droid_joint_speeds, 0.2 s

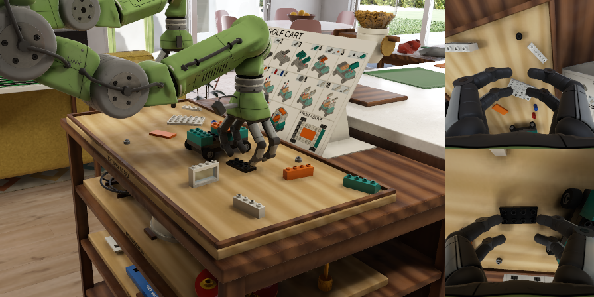R joints -6 7 42 58 128 137 37, 554 -149 34, 0 0 -100, -13 99 0, 52, tips 19 -35 138, 18 33 135, -18 33 135, -18 -33 134. L joints 11 24 54 26 133 131 -76, 619 305 113, 0 -1 -100, 96 -30 0, 22, tips 18 19 130, 18 -19 130, -18 -19 131, -18 19 131. Torso joints 754. Base. Camera -13 -950 404, 50 80 -34, 85 -53 1

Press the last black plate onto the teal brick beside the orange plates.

[0.00, 0.01, -0.02, 0.02, -0.01, 0.02, -0.01, 0.57, 0.000, -0.015, -0.015, 0.000, 0.038, 0.014, 0.000, 0.044, 0.009, 0.000, -0.038, 0.014, 0.33, 0.22, -0.12, -0.23, 0.19, -0.27, -0.90, 0.83, 0.000, 0.000, 0.000, 0.000, 0.000, 0.000, 0.000, 0.000, 0.000, 0.000, 0.000, 0.000, -0.002, 0.000, 0.000, 0.00]
